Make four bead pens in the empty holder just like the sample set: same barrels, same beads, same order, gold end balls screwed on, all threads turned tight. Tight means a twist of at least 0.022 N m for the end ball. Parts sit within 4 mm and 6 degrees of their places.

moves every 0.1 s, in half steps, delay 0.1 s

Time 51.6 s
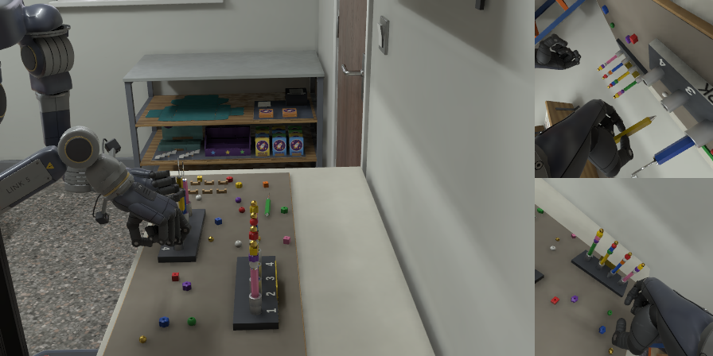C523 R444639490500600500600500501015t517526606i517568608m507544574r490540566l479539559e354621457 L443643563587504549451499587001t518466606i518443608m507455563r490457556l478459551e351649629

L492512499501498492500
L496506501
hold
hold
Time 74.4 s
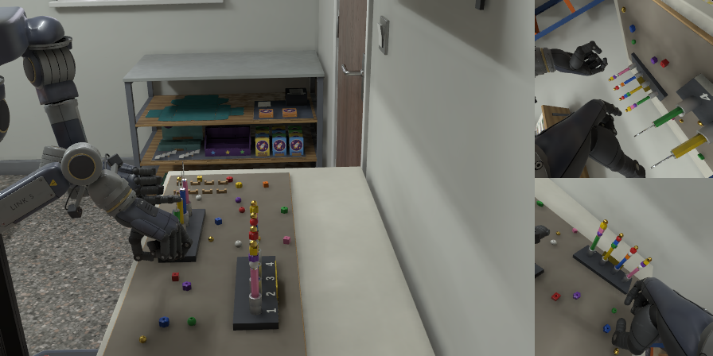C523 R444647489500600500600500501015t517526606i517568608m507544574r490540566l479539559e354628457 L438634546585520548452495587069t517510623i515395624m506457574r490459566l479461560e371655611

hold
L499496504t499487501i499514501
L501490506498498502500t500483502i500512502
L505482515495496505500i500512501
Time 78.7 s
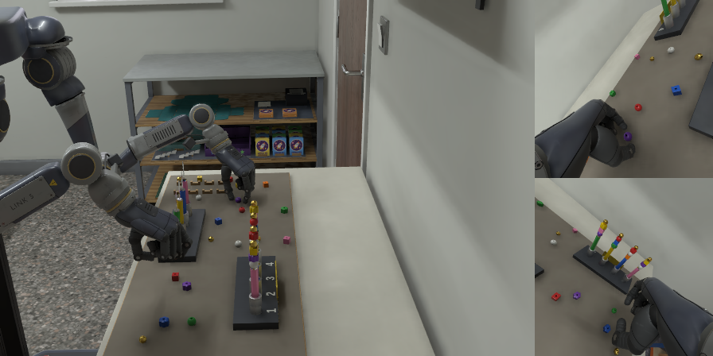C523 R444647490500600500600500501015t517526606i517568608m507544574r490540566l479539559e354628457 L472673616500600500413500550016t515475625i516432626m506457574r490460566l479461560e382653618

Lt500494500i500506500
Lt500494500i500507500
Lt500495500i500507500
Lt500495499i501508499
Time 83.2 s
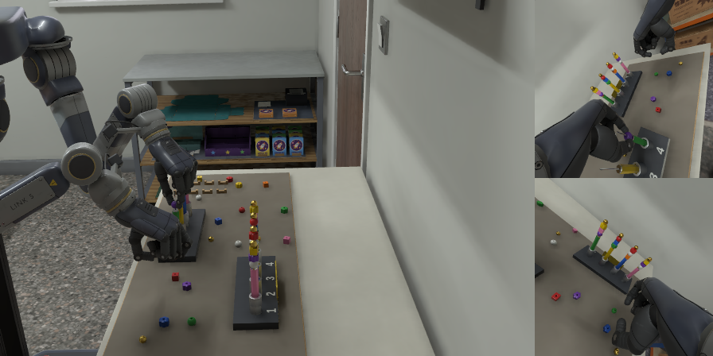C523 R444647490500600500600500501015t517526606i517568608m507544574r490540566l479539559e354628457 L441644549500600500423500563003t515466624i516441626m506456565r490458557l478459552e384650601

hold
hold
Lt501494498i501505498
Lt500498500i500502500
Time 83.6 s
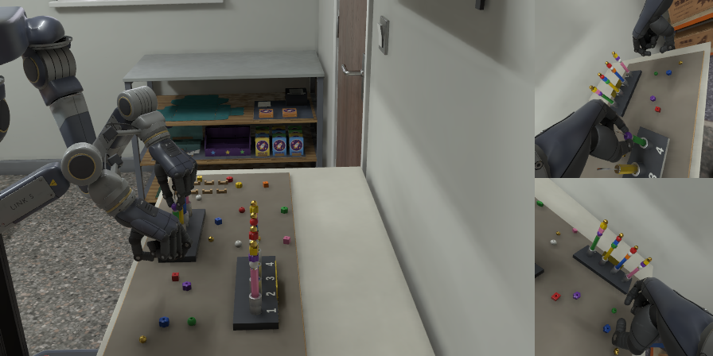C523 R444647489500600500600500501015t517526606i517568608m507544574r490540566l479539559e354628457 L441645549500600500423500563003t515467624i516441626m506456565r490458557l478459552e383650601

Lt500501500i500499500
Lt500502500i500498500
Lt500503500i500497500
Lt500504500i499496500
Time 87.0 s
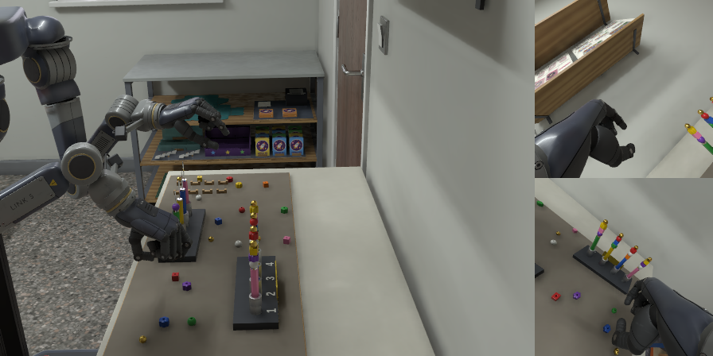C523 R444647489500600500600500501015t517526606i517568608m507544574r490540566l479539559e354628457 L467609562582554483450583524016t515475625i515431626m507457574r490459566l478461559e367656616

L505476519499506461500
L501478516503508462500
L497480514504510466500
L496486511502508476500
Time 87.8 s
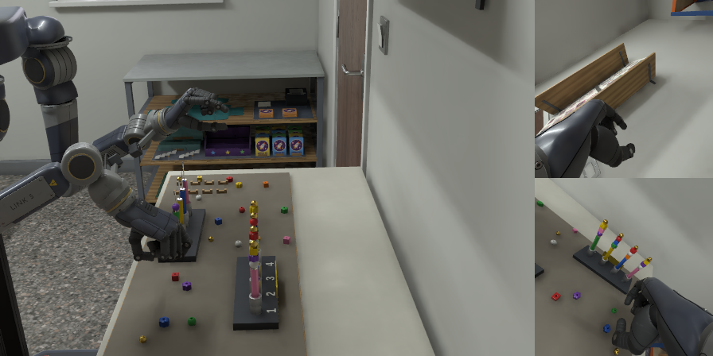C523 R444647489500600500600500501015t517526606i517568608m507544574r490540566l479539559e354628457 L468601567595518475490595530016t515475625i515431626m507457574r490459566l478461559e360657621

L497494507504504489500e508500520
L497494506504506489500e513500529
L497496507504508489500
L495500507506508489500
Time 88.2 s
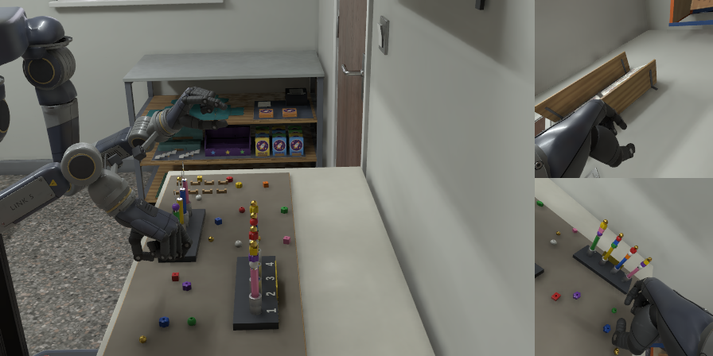C523 R444647489500600500600500501015t517526606i517568608m507544574r490540566l479539559e354628457 L468600567595511472499595532016t515475625i515431626m507457574r490459566l478461559e361657626

L495500505506508489500
L495498503506508489500e504500511
L493500505511512486500
L491502506516518481500
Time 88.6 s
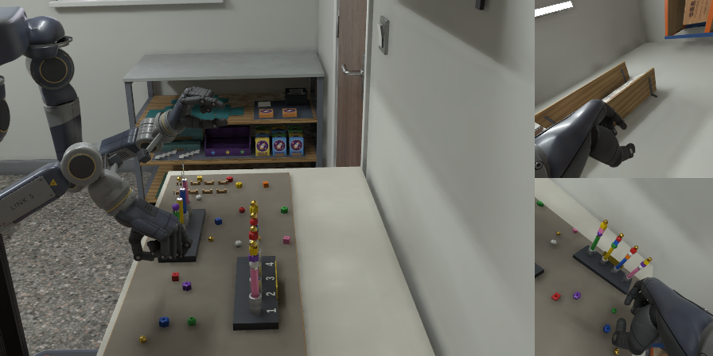C523 R444647490500600500600500501015t517526606i517568608m507544574r490540566l479539559e354628457 L467600568594504466509592537016t515475625i515431626m507457574r490459566l478461559e362657629

L490506510520520479500
L490512510522522482500
L490518510525522486500
L488522508527522489500
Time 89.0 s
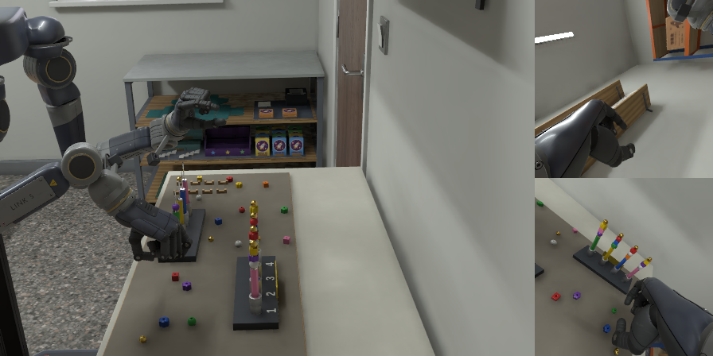C523 R444647490500600500600500501015t517526606i517568608m507544574r490540566l479539559e354628457 L465602569588497452529583548016t515475625i515431626m507457574r490459566l478461559e366655636

L490524510528522491500
L491528515530522493500
L491532517531522498500
L491534517533520500500
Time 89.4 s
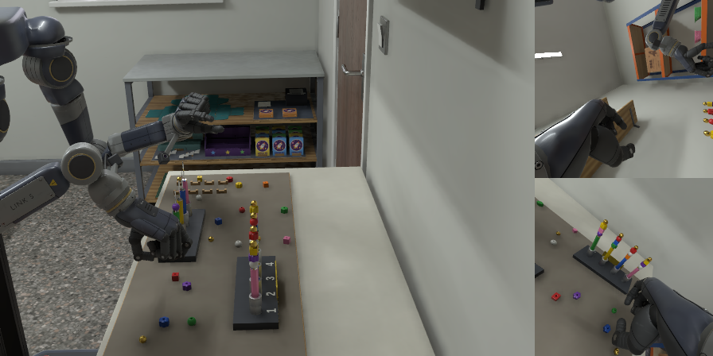C523 R444647490500600500600500501015t517526606i517568608m507544574r490540566l479539559e354628457 L463608571578504438543569559016t515475625i515431626m507457574r490459566l478461559e371652647

L490536519532518502500
L490536521531518506500
L491536525531518508500
L491538527533516508500
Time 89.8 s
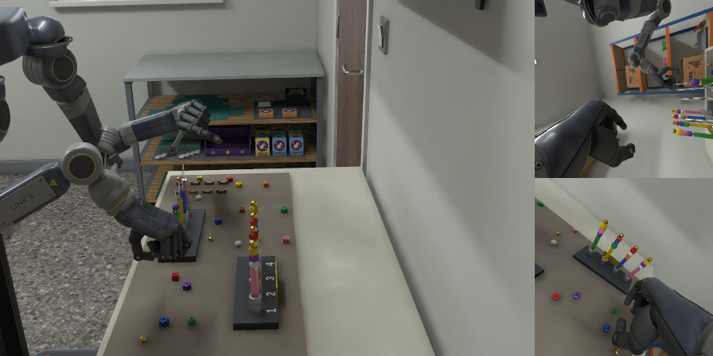C523 R444647490500600500600500501015t517526606i517568608m507544574r490540566l479539559e354628457 L460617575568523431550555567016t515475625i515431626m507457574r490459566l478461559e377645658

L491540529533514510500
L490540531532512512500
L490538533534512515500
L491538535534512516500
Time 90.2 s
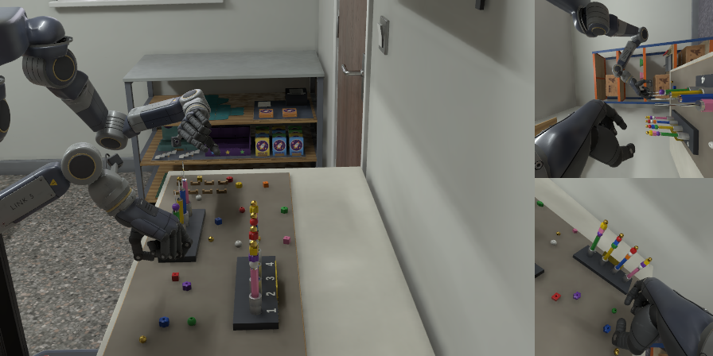C523 R444647490500600500600500501015t517526606i517568608m507544574r490540566l479539559e354628457 L458627581558545433554541574016t515475625i515431626m507457574r490459566l478461559e382636668

L491536537532510516500
L489536537531508518500
L487534538531506518500
L486534540531506518500
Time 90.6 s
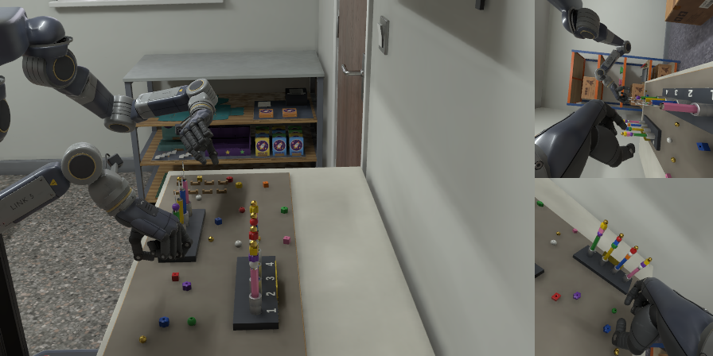C523 R444647490500600500600500501015t517526606i517568608m507544574r490540566l479539559e354628457 L456636590546568443554529579016t515475625i515431626m507457574r490459566l478461559e386627675

L488536544531504520500
L486538544530504522500
L486540544530504522500e519470510
L484544544530502522500
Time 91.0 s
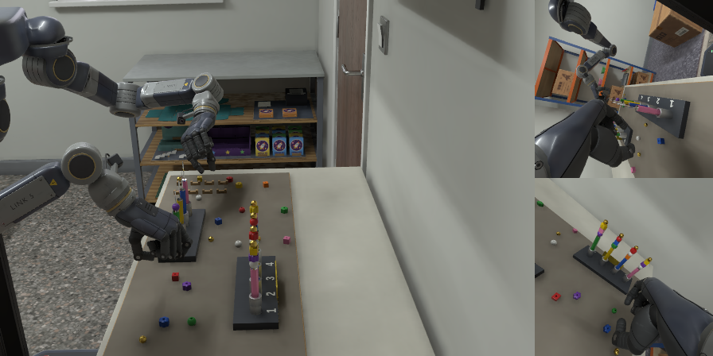C523 R444647490500600500600500501015t517526606i517568608m507544574r490540566l479539559e354628457 L453646600533585460554519582016t515475625i515431626m507457574r490459566l478461559e389619679

L483544546530500522500
L481542545530500524500
L486528532521500516500
L493510513509500506500
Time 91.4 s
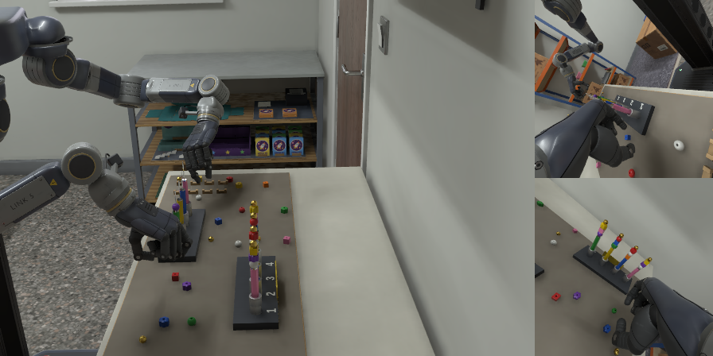C523 R444647490500600500600500501015t517526606i517568608m507544574r490540566l479539559e354628457 L449656611517596480551509585016t515475625i515431626m507457574r490459566l478461559e392613680

hold
hold
hold
L500500500
L497504506504500503500
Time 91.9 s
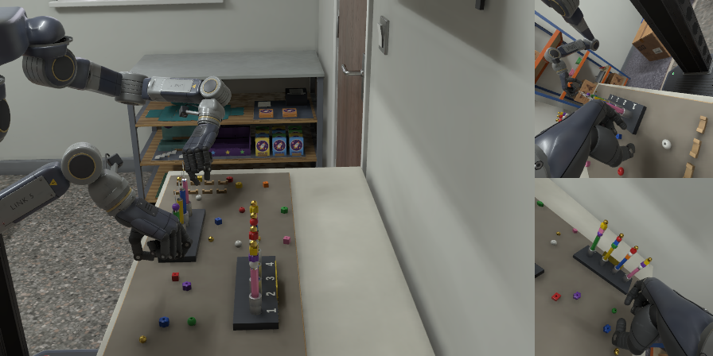C523 R444647490500600500600500501015t517526606i517568608m507544574r490540566l479539559e354628457 L449656612516597482551508585016t515475625i515431626m507457574r490459566l478461559e392613680

L489520524514500513500
L485534538523498519500
L483538537523498519500
L486534530517498515500
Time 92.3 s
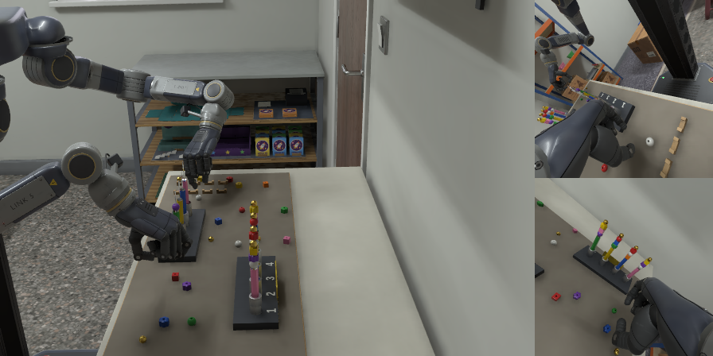C523 R444647490500600500600500501015t517526606i517568608m507544574r490540566l479539559e354628457 L446663619504600495550502587016t515475625i515431626m507457574r490459566l478461559e395610680

L491526517510500510500
L495518507
L498508502
hold
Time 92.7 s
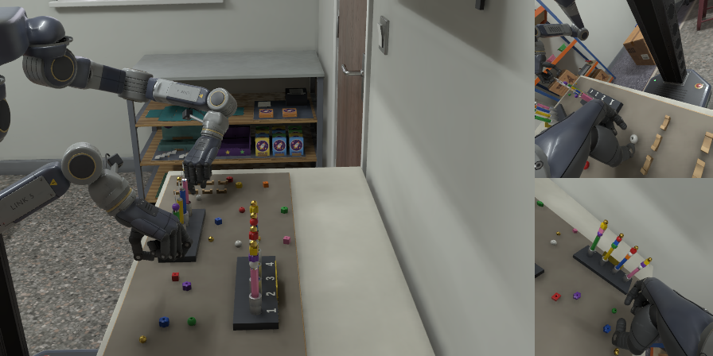C523 R444647490500600500600500501015t517526606i517568608m507544574r490540566l479539559e354628457 L445667621500600500550500587016t515475625i515431626m507457574r490459566l478461559e395611679

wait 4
L498500498
hold
hold
L498504502
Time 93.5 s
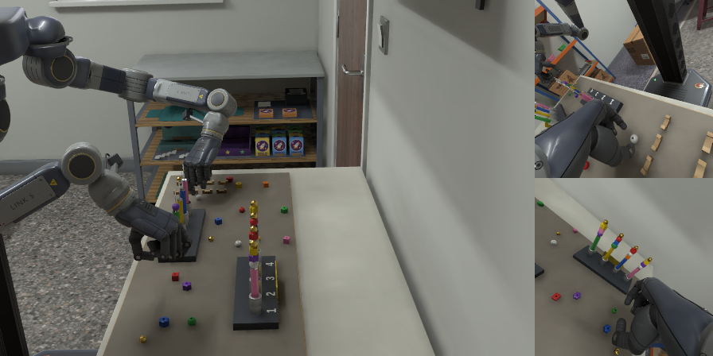C523 R444647490500600500600500501015t517526606i517568608m507544574r490540566l479539559e354628457 L445667621500600500550500587016t515475625i515431626m507457574r490459566l478461559e396611679

L498512502
L496520499
L496524499
L498518500
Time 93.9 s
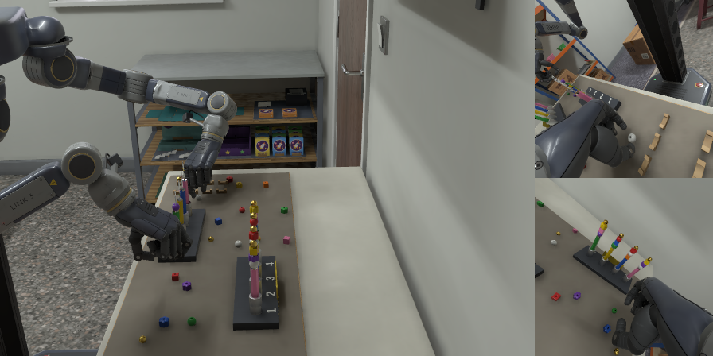C523 R444647490500600500600500501015t517526606i517568608m507544574r490540566l479539559e354628457 L444671621500600500550500587016t515475625i515431626m507457574r490459566l478461559e395612679

L498512500
L498506502
hold
hold
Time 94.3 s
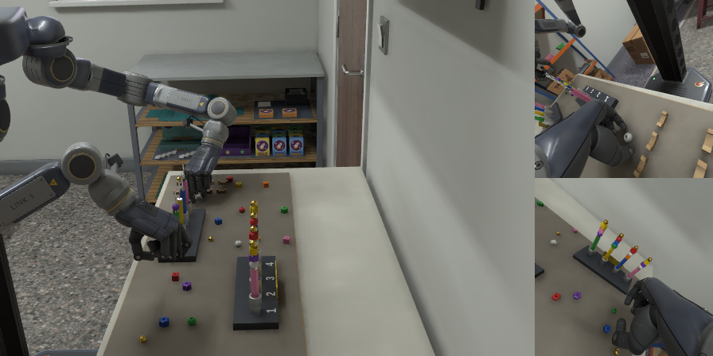C523 R444647490500600500600500501015t517526606i517568608m507544574r490540566l479539559e354628457 L444673621500600500550500587016t515475625i515431626m507457574r490459566l478461559e395613678

hold
Lt500494500i500507500
hold
Li501507500
Lt500495500i501508500
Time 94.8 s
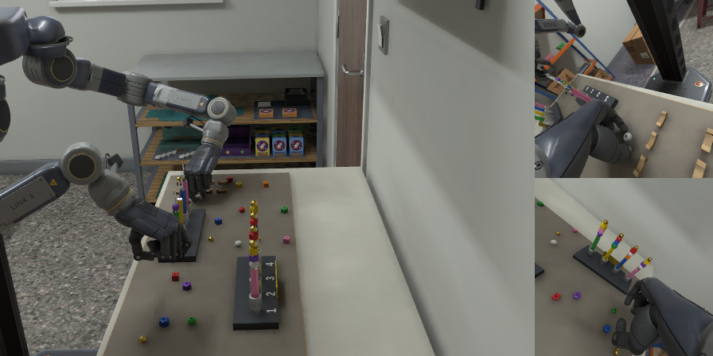C523 R444647490500600500600500501015t517526606i517568608m507544574r490540566l479539559e354628457 L444673621500600500550500587007t515469625i515437626m507457574r490459566l478461559e395613678

Lt500495500i501507500
Lt500495500i501507500
Lt500497499i501506498
Lt501493497i502509496m500500497r500500498l501500498
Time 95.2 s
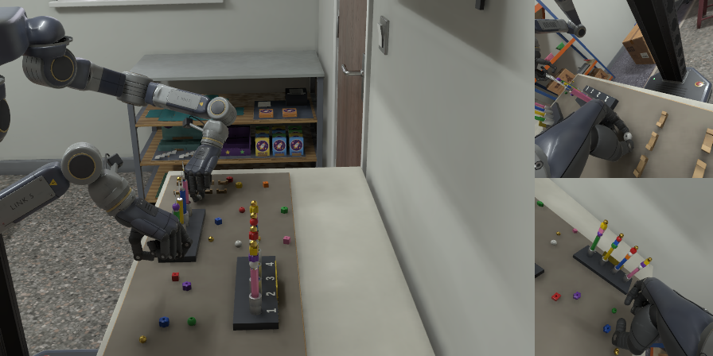C523 R444647490500600500600500501015t517526606i517568608m507544574r490540566l479539559e354628457 L444673621500600500550500587004t515468625i516441627m507457574r490459566l478461559e395613678

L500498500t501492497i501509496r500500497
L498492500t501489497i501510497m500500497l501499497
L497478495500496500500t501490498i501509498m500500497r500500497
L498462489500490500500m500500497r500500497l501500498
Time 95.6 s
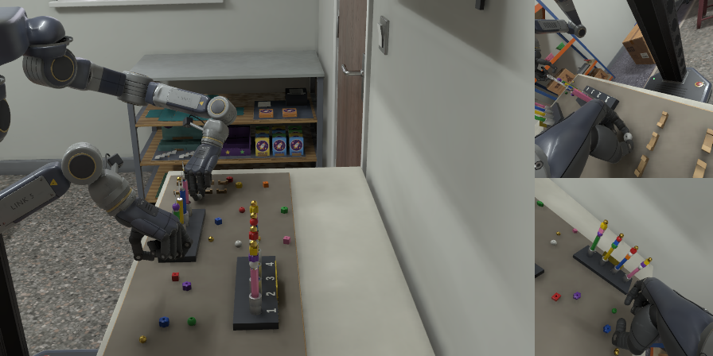C523 R444647490500600500600500501015t517526606i517568608m507544574r490540566l479539559e354628457 L444671620500600500549500587003t515467625i516442626m507457571r490459563l479460556e395612679

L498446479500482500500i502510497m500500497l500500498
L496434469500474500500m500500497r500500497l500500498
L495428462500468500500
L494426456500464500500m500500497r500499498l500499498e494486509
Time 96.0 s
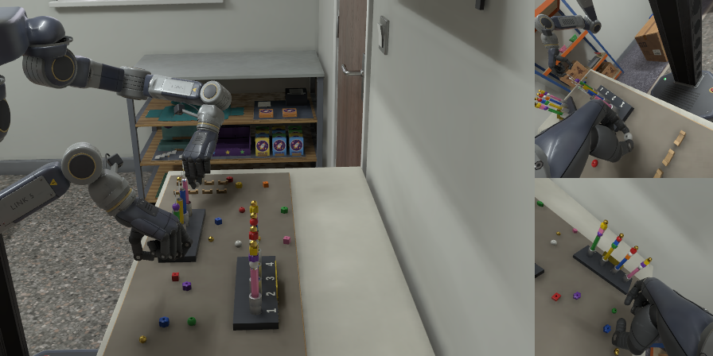C523 R444647490500600500600500501015t517526606i517568608m507544574r490540566l479539559e354628457 L444657614500600500532500595000t516462624i517449624m507457567r490460560l479460554e394608682

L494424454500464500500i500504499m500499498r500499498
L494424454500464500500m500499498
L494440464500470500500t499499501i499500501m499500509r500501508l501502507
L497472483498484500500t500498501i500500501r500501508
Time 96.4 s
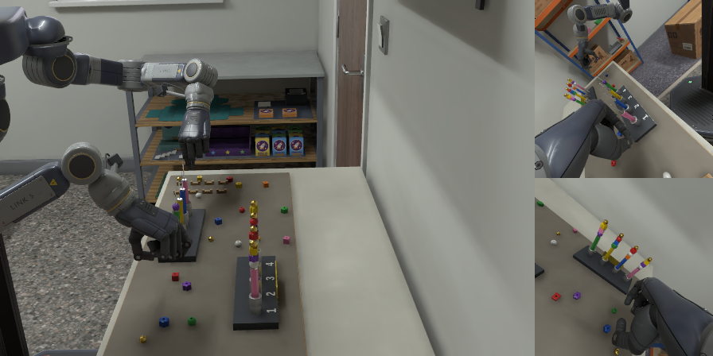C523 R444647490500600500600500501015t517526606i517568608m507544574r490540566l479539559e354628457 L443642605500600501507499600000t515461624i517449625m507456566r490459559l479460554e394603683

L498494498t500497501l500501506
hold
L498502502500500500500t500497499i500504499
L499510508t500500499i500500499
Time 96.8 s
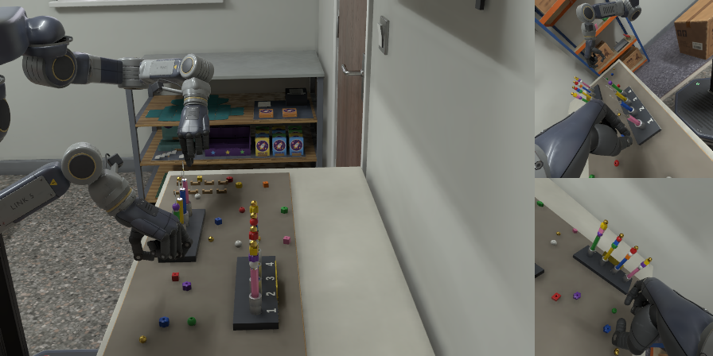C523 R444647490500600500600500501015t517526606i517568608m507544574r490540566l479539559e354628457 L443641604500600500504500600000t515460625i517448626m506456574r490460566l478461560e394603684

L499520518t500507499i499490501
L498536532500498500500t500511500i498483501
L499552547500496500500i499487500
L501566557500496500500
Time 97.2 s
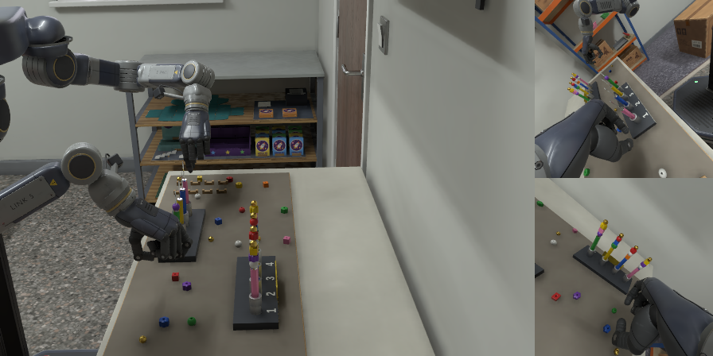C523 R444647490500600500600500501015t517526606i517568608m507544574r490540566l479539559e354628457 L443649611500600500503500600009t515470625i515436626m506456575r490460566l478461560e389606685

L499574559500496500500
L499568551500496500500
L499556536
L498538522500498498500
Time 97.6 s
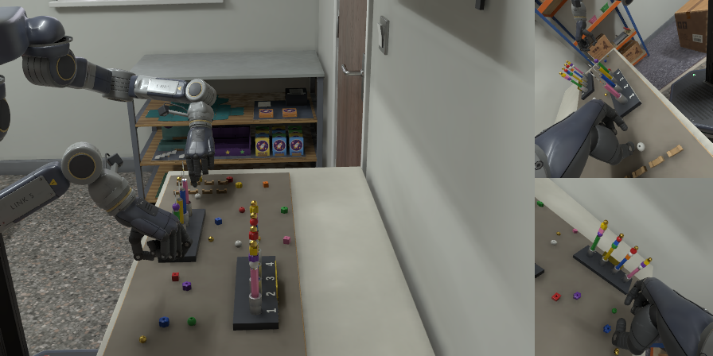C523 R444647490500600500600500501015t517526606i517568608m507544574r490540566l479539559e354628457 L444664622500600500500500600011t515472625i516435625m506456575r490460566l478461560e381613686

L498522510
L499510504
hold
hold
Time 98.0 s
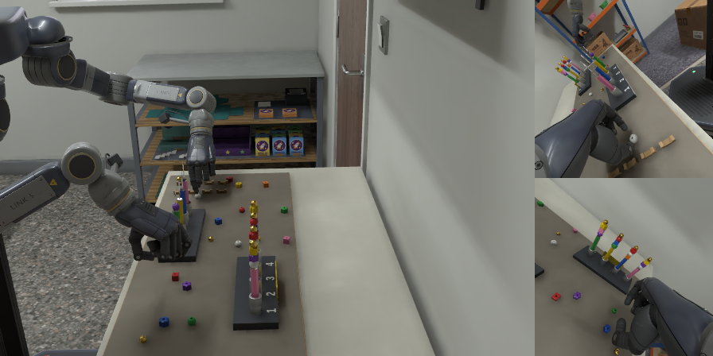C523 R444647490500600500600500501015t517526606i517568608m507544574r490540566l479539559e354628457 L444667623500600500500500600011t515472625i516435625m506456575r490460566l478461560e379614685

L498504500
L496512499
L496518499
L498522500
L498520500
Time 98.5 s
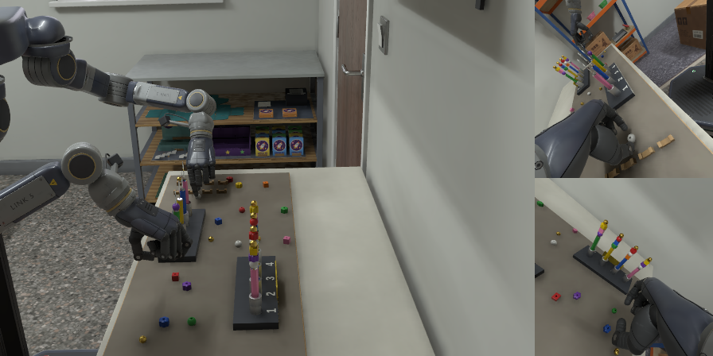C523 R444647490500600500600500501015t517526606i517568608m507544574r490540566l479539559e354628457 L443670623500600500500500600011t515472625i516435625m506456575r490460566l478461560e379616685

L498514500
hold
hold
hold
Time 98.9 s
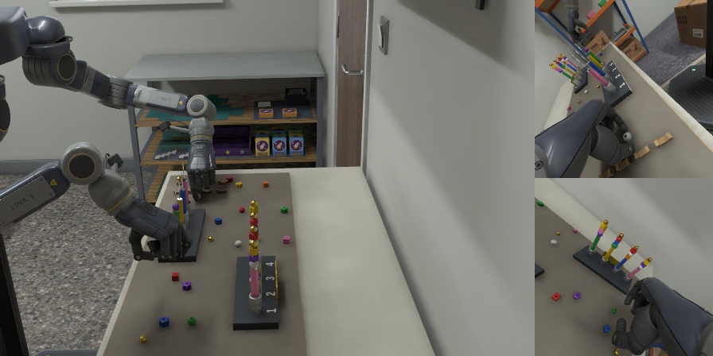C523 R444647490500600500600500501015t517526606i517568608m507544574r490540566l479539559e354628457 L443673623500600500500500600011t515472625i516435625m506456575r490460566l478461560e379617684

Lt500493500i500505500
hold
Lt500493500i500505500
Li500503500
L498500500500500502500t500495498i500505498m500500499l500500499
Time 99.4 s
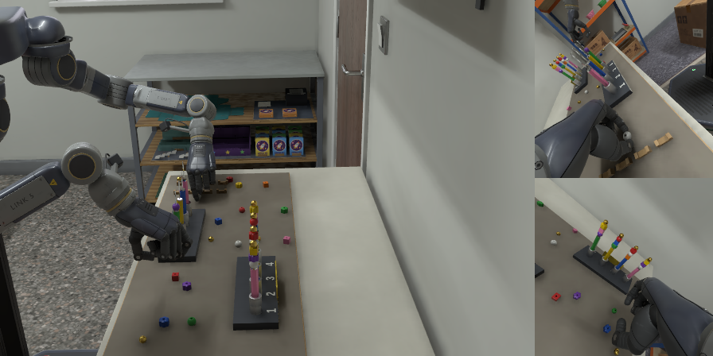C523 R444647490500600500600500501015t517526606i517568608m507544574r490540566l479539559e354628457 L443673623500600500500500600004t515466625i516438626m506456574r490460566l478461560e379616684

Lt501492497i501508497m501500497r500500497l501500497
L500498500500500500500
L500492500t501491497i501508498m500500497r500500497
L499480496m500500497r500500497l501500497
